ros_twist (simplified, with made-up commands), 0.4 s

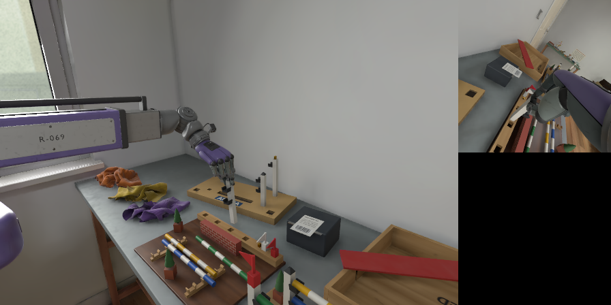R 612 -244 190, 9 -19 -98, -17 -97 18, 0, tips 15 37 122, 17 61 122, 7 32 71, -8 28 65, -17 31 57. Base. Camera 26 -688 512, 76 57 -30, 59 -81 -4

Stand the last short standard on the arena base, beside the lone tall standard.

twist: {linear: {x: 0.118, y: 0.049, z: 0.000}, angular: {x: 0.03, y: 0.02, z: 0.64}}
gripper: {position: 0.000}
thumb: {thumb_x: 0.000, thumb_y: 0.000, thumb_z: 0.000}
index: {index_x: 0.000, index_y: 0.000, index_z: 0.000}
middle: {middle_x: 0.000, middle_y: 0.000, middle_z: 0.000}
ring: {ring_x: 0.000, ring_y: 0.000, ring_z: 0.000}
little: {little_x: 0.000, little_y: 0.000, little_z: 0.000}
cmd_vel: {linear: {x: 0.000, y: 0.000}, angular: {z: 0.000}}
